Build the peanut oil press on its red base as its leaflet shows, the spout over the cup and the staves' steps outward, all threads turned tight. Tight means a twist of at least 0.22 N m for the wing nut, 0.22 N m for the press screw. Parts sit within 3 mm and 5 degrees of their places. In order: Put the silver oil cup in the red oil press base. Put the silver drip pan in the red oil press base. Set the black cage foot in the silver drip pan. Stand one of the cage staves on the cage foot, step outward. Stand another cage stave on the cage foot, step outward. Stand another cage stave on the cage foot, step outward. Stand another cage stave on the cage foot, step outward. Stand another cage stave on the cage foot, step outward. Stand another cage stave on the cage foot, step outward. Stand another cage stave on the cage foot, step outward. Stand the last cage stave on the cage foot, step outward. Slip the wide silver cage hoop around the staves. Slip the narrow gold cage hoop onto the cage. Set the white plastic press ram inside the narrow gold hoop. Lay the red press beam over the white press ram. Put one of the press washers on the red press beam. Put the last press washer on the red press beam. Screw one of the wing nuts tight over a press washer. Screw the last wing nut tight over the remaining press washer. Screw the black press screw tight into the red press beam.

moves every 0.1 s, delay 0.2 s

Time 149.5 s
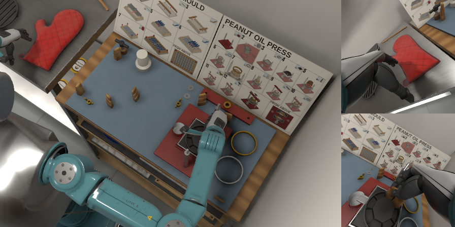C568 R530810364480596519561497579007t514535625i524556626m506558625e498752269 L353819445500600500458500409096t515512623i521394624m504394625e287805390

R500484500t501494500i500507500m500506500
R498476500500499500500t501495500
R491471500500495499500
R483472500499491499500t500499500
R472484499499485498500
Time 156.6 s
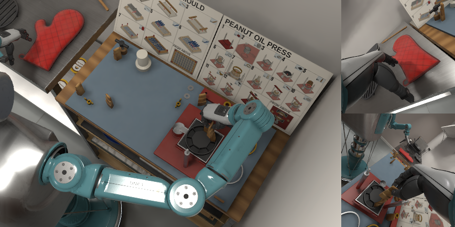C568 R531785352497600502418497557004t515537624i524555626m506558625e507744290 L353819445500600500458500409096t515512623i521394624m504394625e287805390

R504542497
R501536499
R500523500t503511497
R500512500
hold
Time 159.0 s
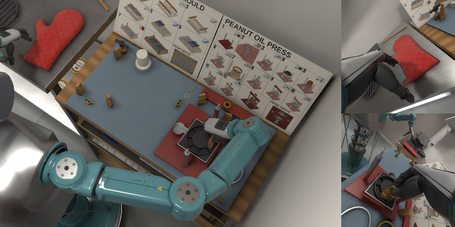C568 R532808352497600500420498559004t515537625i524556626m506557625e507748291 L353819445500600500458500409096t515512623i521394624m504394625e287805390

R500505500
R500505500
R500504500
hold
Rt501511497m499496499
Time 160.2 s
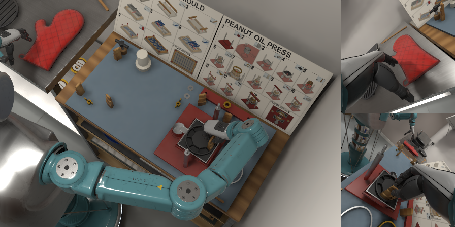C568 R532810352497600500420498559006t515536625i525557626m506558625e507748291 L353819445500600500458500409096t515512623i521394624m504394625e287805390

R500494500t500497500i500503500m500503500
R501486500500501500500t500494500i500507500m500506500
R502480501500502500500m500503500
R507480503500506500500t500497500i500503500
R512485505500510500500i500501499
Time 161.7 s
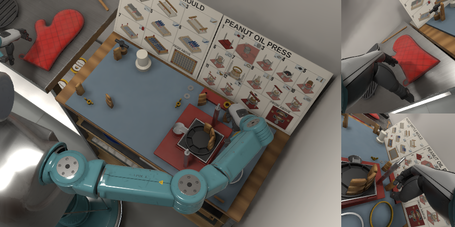C568 R551812369498600501492499600020t515529625i524564625m506564625e508749296 L353819445500600500458500409096t515512623i521394624m504394625e287805390

R498513524501517499500e501499510
R498514514501511499500e501500508
R499510506e500502503
R499506502e500500502
R499504500500500500500e500501501
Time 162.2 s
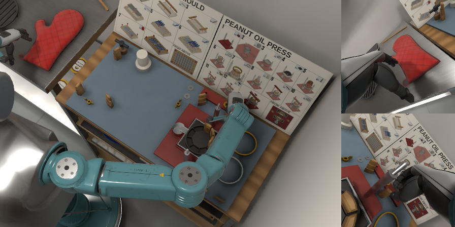C568 R550820381500600502525498597019t515529625i524563625m506564625e509749300 L353819445500600500458500409096t515512623i521394624m504394625e287805390

hold
hold
hold
R499508500500501500500
R499516500501501500500
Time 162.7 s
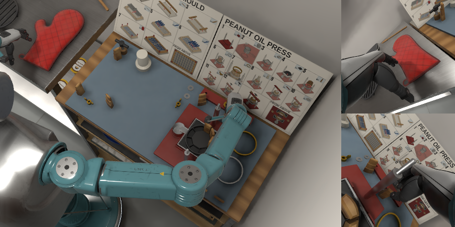C568 R550821381501600502525498597019t515529625i524563625m506564625e509749301 L353819445500600500458500409096t515512623i521394624m504394625e287804390

R499515500501501500500
R500509500
hold
hold
hold
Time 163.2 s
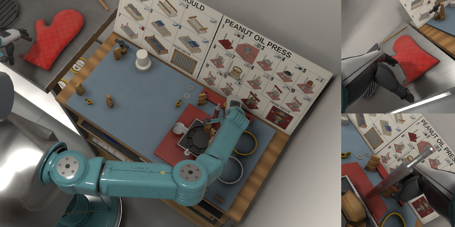C568 R550826381501600503526497596019t515529625i524563625m506564625e509751302 L353819445500600500458500409096t515512623i521394624m504394625e287804390

Rt500507499i500496500m500495500
hold
Rt500506500i500496500m500495500
Rt500504500i500496500m500495500
Rt500504500i500496500m500495500
Rt500505500i500495500m500494500
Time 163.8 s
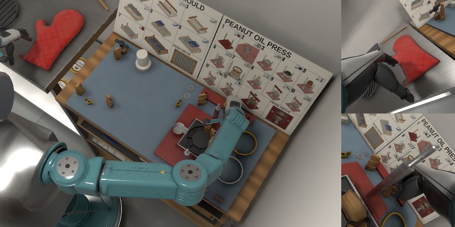C568 R550826381501600503526497596008t515536625i524559625m506559625e509751302 L353819445500600500458500409096t515512623i521394624m504394625e287804390

Rt500502499i499500500m500499499
Rt501506498i499499499m500498498
Rt501511496i499497498m500496497
Rt501512496i499495498
R500498500m499495498
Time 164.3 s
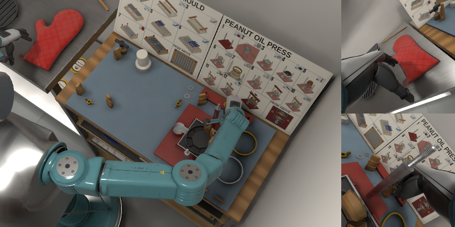C568 R550826381501600503526497596005t515537625i524558625m507556625e509751302 L353819445500600500458500409096t515512623i521394624m504394625e287804390

R500494500m499494498
R500487500t501510497
R500478500
R500466500
R500454499
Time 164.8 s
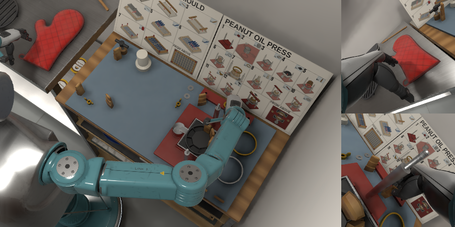C568 R550823381501600503527497596004t515538624i524557625m506556626e508749300 L353819445500600500458500409096t515512623i521394624m504394625e287804390

R500448493500498500500
R500450483500495500500
R499458472500492500500
R497467463499489501500
R489474464499487501500
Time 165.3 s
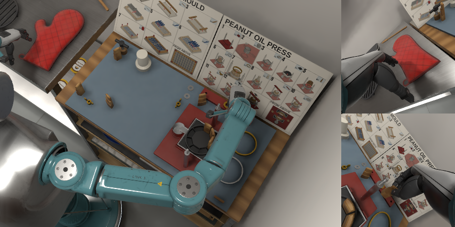C568 R550797374501600503520497598004t515538624i524557625m506556626e507745290 L353819445500600500458500409096t515512623i521394624m504394625e287804390

R478477475500487500500
R467479490500487500500
R457480503500486501500
R454486510499487501500
R459499510499489501500
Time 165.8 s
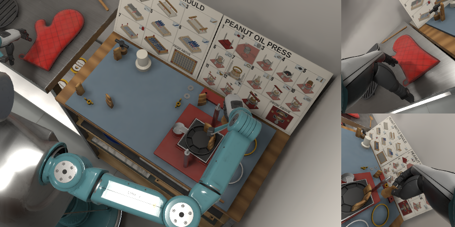C568 R539785364501600503500497600004t515538624i524557625m506556626e503746279 L353819445500600500458500409096t515512623i521394624m504394625e287804390

R469517508500491501500
R480534505500494501500e498506497
R489543502500497500500e498506498
R496542501e498504499
R499532500e499502501
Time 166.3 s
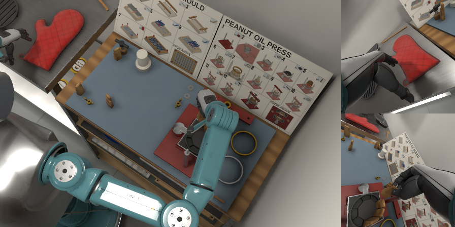C568 R522792368500600502484498599004t515538624i524557625m506556626e503748277 L353819445500600500458500409096t515512623i521394624m504394625e287805390

R500519500t500510496
R500509500
hold
hold
hold
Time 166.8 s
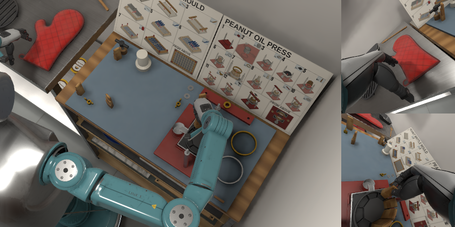C568 R522804368500600503483497599004t515538624i524557625m506556626e503748278 L353819445500600500458500409096t515512623i521394624m504394625e287805390

R501500499501498500500
R501501497501495500500
R501503495502494500500
R501503495502493500500
R501502496501494500500
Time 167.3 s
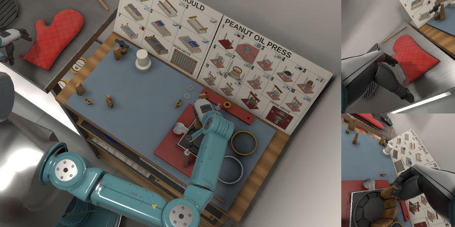C568 R522805367500600504478496597004t515538624i524557625m506556626e502749277 L353819445500600500458500409096t515512623i521394624m504394625e287805390

R500502498
R500503500
R500503500
R500504500
R500505500
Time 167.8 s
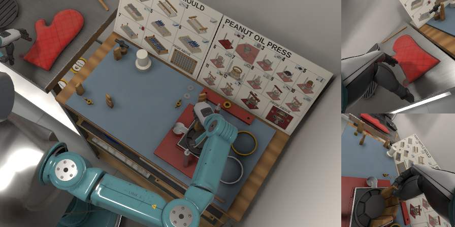C568 R522806366500600505472495596004t515538624i524557625m506556626e503749277 L353819445500600500458500409096t515512623i521394624m504394625e287805390

R500505500
R500505500
R500505500
R500505500
R500504500
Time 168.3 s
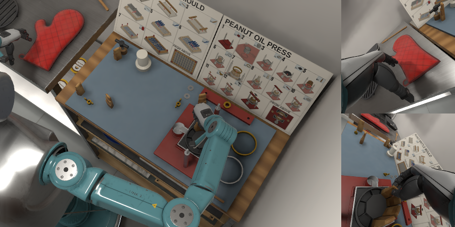C568 R522809366500600505473495596004t515538624i524557625m506556626e503749278 L353819445500600500458500409096t515512623i521394624m504394625e287805390

hold
hold
Rt500507498i500497499m500496498
R500500500t500502499i500499499m500498499
R500499500t500499500i500501500m500501500
R500498500t500499500i500502500m500502500
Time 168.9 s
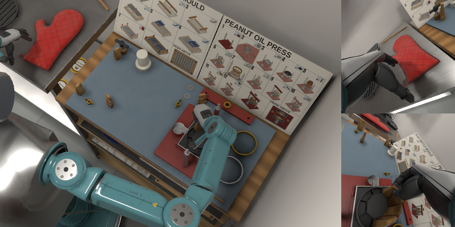C568 R522810366500600505473495596004t515537624i524557625m507556626e503749278 L353819445500600500458500409096t515512623i521394624m504394625e287805390

R500496500t500499500i500502500m500502500
R500494500t500498500i500503500m500503500
R498488501500501500500t500495500i500505500m500506500
R494483504500502500500m500506500
R486487511500506499500
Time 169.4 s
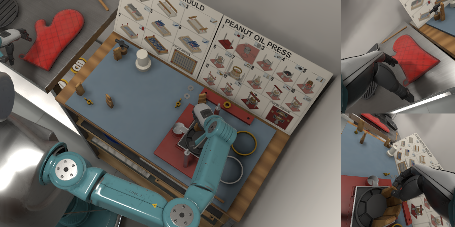C568 R522808366500600505473495596010t515534624i524560625m507559626e503749277 L353819445500600500458500409096t515512623i521394624m504394625e287805390

R476495518500511498500t500498500
R466502526500515496500
R459505531500517496500
R456506533500518496500
R455506532500519496500e512494536 Le500500499
